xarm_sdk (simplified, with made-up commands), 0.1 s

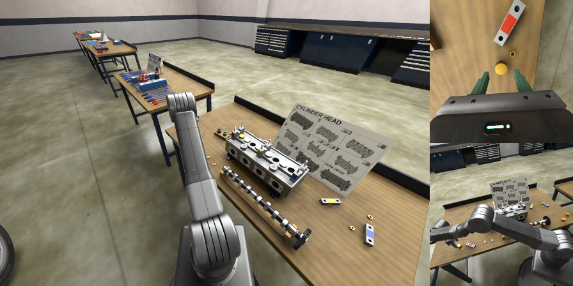R 770 143 64, 0 0 -100, -62 79 0, 55. Base. Camera -83 -1 703, 75 -2 -66, -2 -100 0
arm.set_servo_cartesian([769.9, 142.9, 64.5, -179.9, 0.0, -141.9])
arm.set_gripper_position(426)
base.move(0.0, 0.0, 0.0)

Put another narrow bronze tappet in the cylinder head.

arm.set_servo_cartesian([769.8, 141.4, 46.5, -179.9, -0.1, -141.9])
base.move(-0.1, 0.0, 0.0)
